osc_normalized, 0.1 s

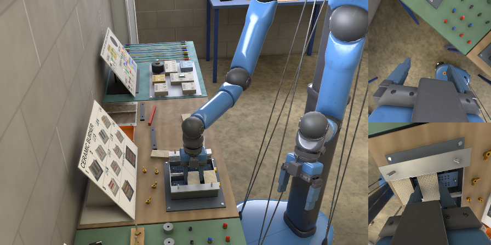R 518 59 894, 1 1 -100, 95 -32 0, 45. L 348 416 1051, 24 18 -96, 18 -97 -14, 94. Base. Camera 932 1017 1841, -31 -77 -56, -92 39 -2

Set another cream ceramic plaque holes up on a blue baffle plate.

[0.000, 0.000, 0.000, 0.000, 0.000, 0.000, -0.27, 0.000, 0.000, 0.000, 0.000, 0.000, 0.000, -1.00, 0.000, 0.000, 0.000]
